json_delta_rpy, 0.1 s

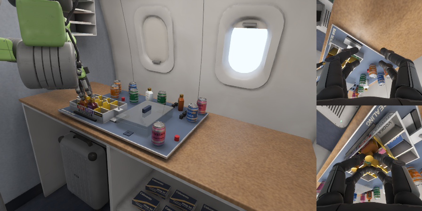R 388 111 119, 19 -19 -96, 68 73 -1, 16, tips 18 -16 146, 18 16 146, -18 6 146, -18 -6 146. L 483 324 187, 10 -14 -98, 82 58 0, 51, tips 18 33 147, 18 -33 147, -18 -32 147, -18 33 147. Base. Camera -151 -629 435, 79 48 -38, 54 -84 5

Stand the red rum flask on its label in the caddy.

{"right": {"position": {"x": -0.1, "y": -0.4, "z": 0.3}, "grip": 0.16, "thumb": {"thumb_x": 0.0, "thumb_y": -1.2, "thumb_z": 0.1}, "index": {"index_x": 0.0, "index_y": 1.2, "index_z": 0.1}, "middle": {"middle_x": 0.0, "middle_y": 1.3, "middle_z": 0.2}, "ring": {"ring_x": 0.0, "ring_y": -1.3, "ring_z": 0.2}}}
